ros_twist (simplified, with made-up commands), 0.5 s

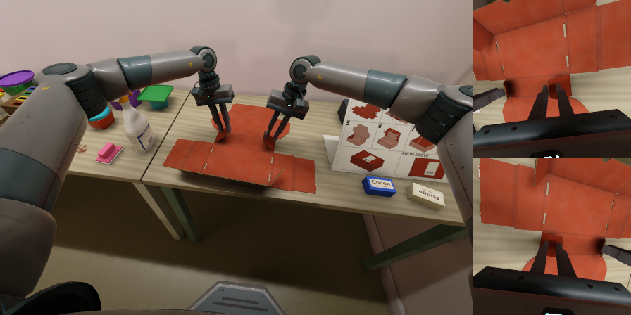R 686 -63 842, -5 25 -97, 12 96 24, 21. L 702 118 845, -9 -24 -97, 9 97 -25, 21. Base. Camera 134 9 1349, 64 7 -76, 11 -99 0

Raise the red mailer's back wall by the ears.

right_twist: {linear: {x: 0.008, y: -0.066, z: -0.003}, angular: {x: -0.38, y: 0.28, z: 0.07}}
right_gripper: {position: 0.060}
left_twist: {linear: {x: -0.009, y: 0.039, z: 0.079}, angular: {x: 0.24, y: 0.09, z: -0.02}}
left_gripper: {position: 0.050}
cmd_vel: {linear: {x: 0.000, y: 0.000}, angular: {z: 0.000}}
